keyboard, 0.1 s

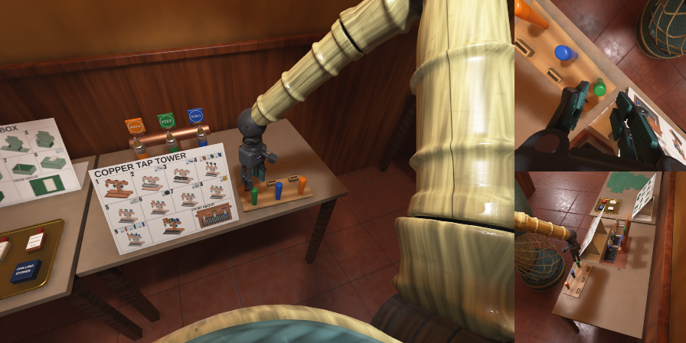R -15 600 587, 0 100 0, -70 0 -71, 46. Base. Camera 1475, 0 69 72, 100 0 0

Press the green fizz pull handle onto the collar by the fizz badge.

> f7
